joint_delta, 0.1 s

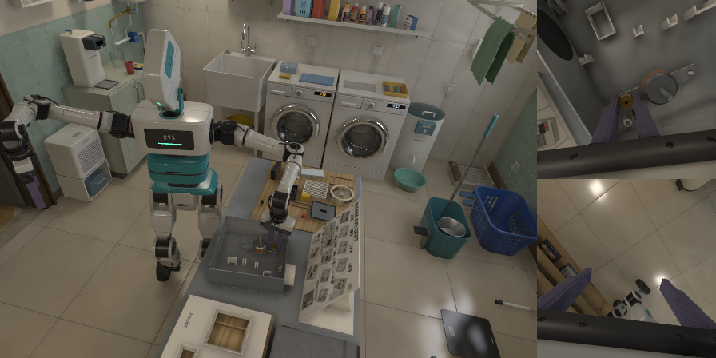R joints 141 59 -127 86 -67 100 -104, 449 -410 269, 0 0 -100, -82 -58 0, 128. L joints 70 74 -73 91 -95 88 -6, 443 469 37, 0 0 -100, -38 -93 0, 24. Torso joints 364. Base. Camera 1364 371 1105, -79 4 -61, 0 100 7

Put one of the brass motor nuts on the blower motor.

R501497501495502504498500 L545503450497516490218476 T497 B500500500
